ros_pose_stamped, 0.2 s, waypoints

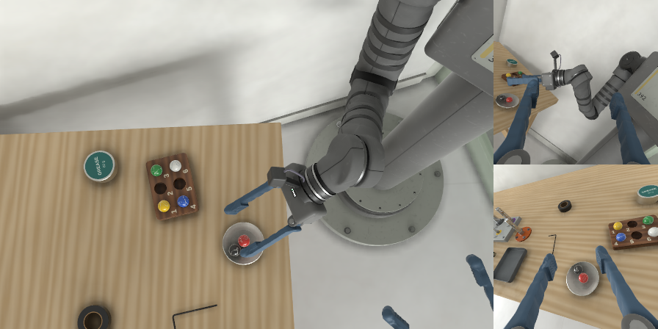R 534 -234 127, 74 -36 -57, -53 -83 -17, 71. L 457 44 309, -36 -93 -7, -88 32 35, 124. Camera 592 -178 970, -19 -14 -97, -59 81 0
right_pose: {position: {x: 0.5344, y: -0.2341, z: 0.1272}, orientation: {x: 0.838, y: -0.288, z: 0.461, w: 0.057}}
right_gripper: {position: 0.0706}
left_pose: {position: {x: 0.4570, y: 0.0437, z: 0.3087}, orientation: {x: 0.512, y: -0.521, z: 0.279, w: 0.623}}
left_gripper: {position: 0.1240}

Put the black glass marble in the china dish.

right_pose: {position: {x: 0.5292, y: -0.2353, z: 0.1342}, orientation: {x: 0.838, y: -0.290, z: 0.460, w: 0.053}}
left_pose: {position: {x: 0.4572, y: 0.0439, z: 0.3086}, orientation: {x: 0.513, y: -0.521, z: 0.279, w: 0.623}}
